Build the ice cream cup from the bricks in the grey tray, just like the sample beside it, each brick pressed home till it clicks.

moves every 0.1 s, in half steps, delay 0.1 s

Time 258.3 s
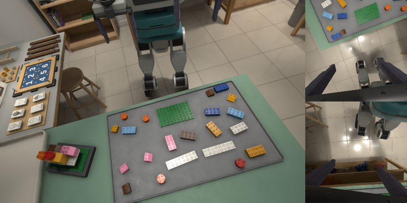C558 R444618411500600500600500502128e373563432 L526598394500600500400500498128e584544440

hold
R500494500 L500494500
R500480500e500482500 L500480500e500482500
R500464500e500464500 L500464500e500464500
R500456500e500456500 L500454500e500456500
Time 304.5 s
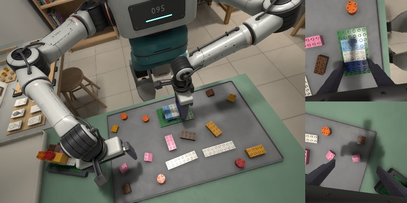C558 R444651276499600500406499467128e396573332 L508665336499600500477500597076e576574358

L500494500500500500540
L502468499500498500540
L506444491500492500530
L523452470502468499500
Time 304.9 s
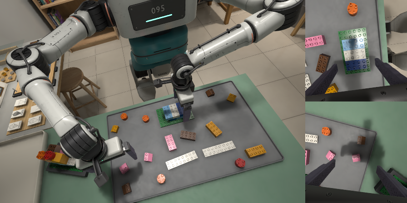C558 R444651276499600500406500467128e396573332 L508660335499600500476500597116e577573358

L541474446502446499500e517484510
L548490436500436500500e516492509
L549496433500432500500e512498507
L550500435500432500500e507504503
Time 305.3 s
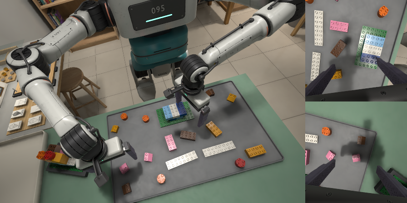C558 R444651276499600500406499467128e396573332 L516655324499600500440500580127e580570360

L549502433500434500500e503506501
L549508433499434498500e499508498
L550516435499434498500e494514495
L550522435499434498500e490518492
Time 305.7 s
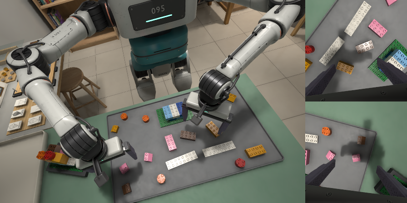C558 R444651276499600500406499467128e396573332 L527656309500600500408500540127e580571360

L550528435500434500500e482520488
L547528437500436500500e480526489
L541530443499442498500e479530490
L531532457497460499500e480526489
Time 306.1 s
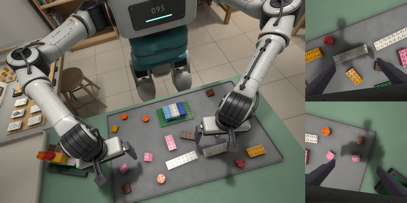C558 R444651276499600500406499467128e396573332 L538662296499600501400499491127e577576358

L518532473497476499500
L507520488
L502506496499498498500
hold
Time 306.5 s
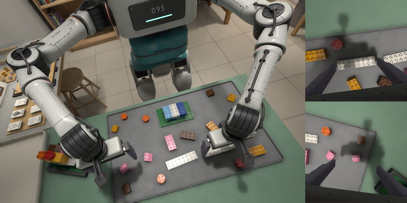C558 R444651276499600500406499467128e396573332 L541667291500600500403500475127e573581356

hold
L498508501
L499514503
L499518503
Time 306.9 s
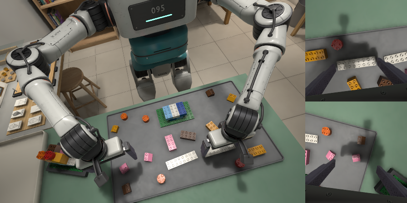C558 R444651276499600500406499467128e396573332 L541668291500600500403500475127e573581356

L500516500
hold
L498502501
hold
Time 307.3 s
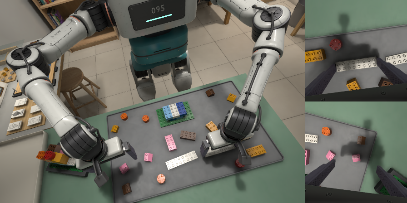C558 R444651276499600500406500467128e396573332 L541671291500600500403500475127e573583356

L500500500
L502500499500500500460
L500500500500500500460
L500500500500500500460
L500500500
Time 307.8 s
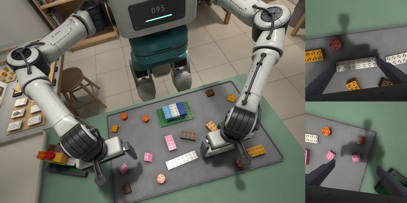C558 R444651276499600500406499467128e396573332 L541671291500600500403500475126e573583356

L500500500500500500460
L500500500500500500490
L498496501500500500490
L495468503500500500490
L486442512
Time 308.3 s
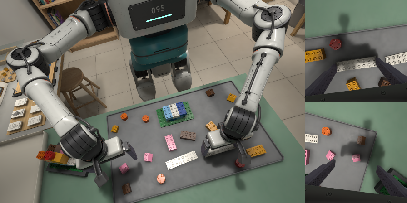C558 R444651276499600500406499467128e396573332 L541670292500600500403500475120e573583356

L459440540e517450510
L432454568501502502500
L420464581
L413472586
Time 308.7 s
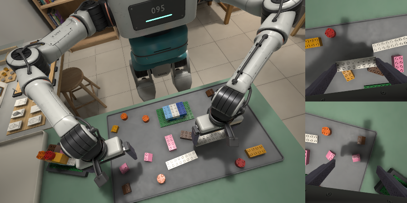C558 R444651276499600500406500467128e396573332 L531658302500600499403500476120e577573358

L411476587503502501500e486468500
L410480585e472470495
L415488582e468478493
L424498573500502500500
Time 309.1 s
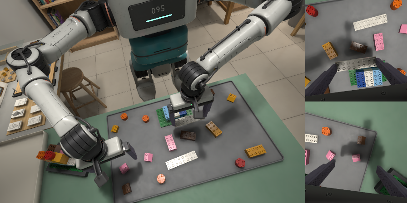C558 R444651276499600500406500467128e396573332 L511653320500600500403500477120e574566358

L446510552
L468518531
L486514515
L497504502501500502500
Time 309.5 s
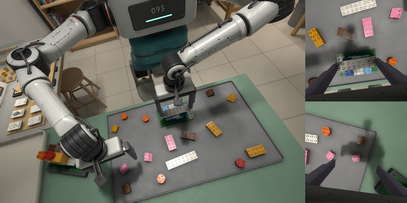C558 R444651276499600500406499467128e396573332 L501655330500600500403500478120e568565356

L500500500
hold
L500502500
L500506500
L499512498500502500500
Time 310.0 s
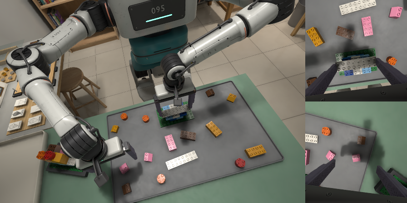C558 R444651276499600500406499467128e396573332 L501655330500600500403500477120e568566356

L499512498
L500510500
L501508502
L501510502
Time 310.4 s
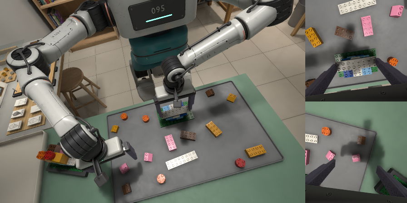C558 R444651276499600500406500467128e396573332 L501658330500600500402500478120e568567356

L502514499
L500522500
L501532502
L501540502
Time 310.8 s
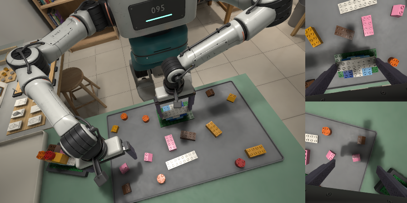C558 R444651276499600500406499467128e396573332 L501659330500600500402500478120e567568356

L501538502
hold
hold
L501518502
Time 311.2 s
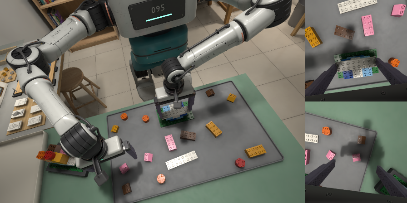C558 R444651276499600500406499467128e396573332 L501660330500600500402500478120e567569356

L500504500502500499510e496492501
L500502500e498492501
hold
hold
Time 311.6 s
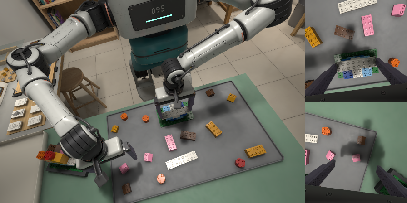C558 R444651276499600500406499467128e396573332 L501660330500600500402500478122e567568356

R506502501 L502496499500500500460
R531506503 L511472498500498500460
R561512504 L528454495500496500460
R589518507 L566464491500492500500
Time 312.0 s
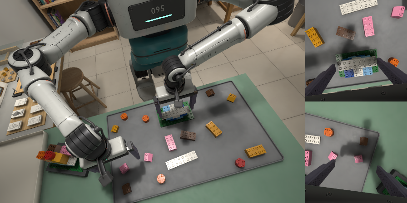C558 R449652276500600500406500467128e398573332 L502656330500600500403500477128e568567356

R605522508 L601484485500488500460
R613522510 L619496482500486500460e581494541
R616524511 L619498482502484499460e578494546
R616524511 L619496482502484499500e570502546
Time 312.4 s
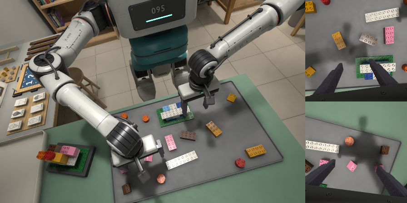C558 R472657279499600501406499467128e413576327 L524652327500600500405500468071e583564364

R615522509499500498500 L619498482500484500500e567506549
R609522508 L619498482500484500500e561506550
R598526509 L619498482499486498500e551508547
R567530505 L617498481501486497500e542506544
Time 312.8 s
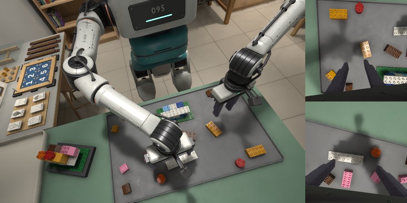C558 R496662281499600501406500467128e435580325 L550652323499600500410499457048e599565375

R536532502 L611498482502486499500
R512522499 L592498486500488500500
L568498490499490498500
R499500498 L537498494
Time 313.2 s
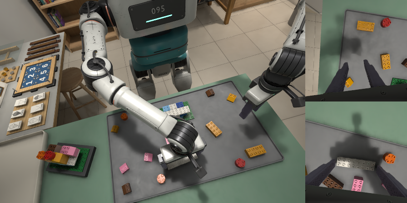C558 R503667282499600500406500467128e446585327 L572651320499600500414499449048e607567384

hold
L502500499
hold
R500500500
R500508500
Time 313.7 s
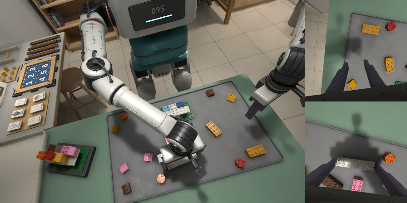C558 R503667281500600500406500467128e445585327 L576651319500600500415500447048e608567385

R502516499
R503518501
R500516500
R498510501
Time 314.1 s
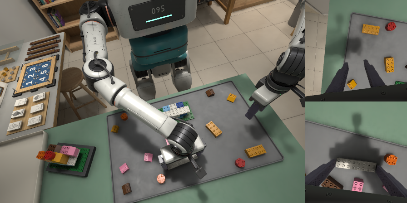C558 R504669281500600500406500467128e446586327 L576651319500600500415500447048e608567385

hold
hold
hold
R499500498500500500460
R499500498500500500460
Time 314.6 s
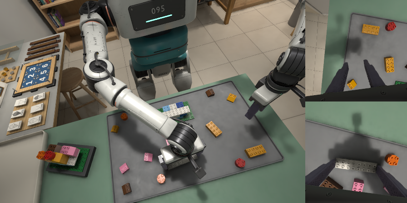C558 R503671282500600500406500467128e446587327 L575651319500600500415500447048e608567385

R500500500500500500460
hold
hold
R500500500500500500490
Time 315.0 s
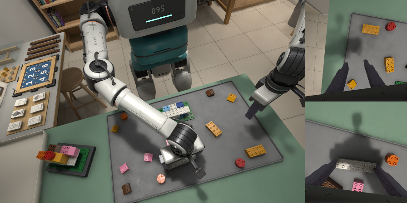C558 R503671281500600500406500467121e446587327 L575651319500600500415500447048e608567385

R501486502500500500490
R501460504500500500490
R498444526500502500500
R496444561502504499500e448448492
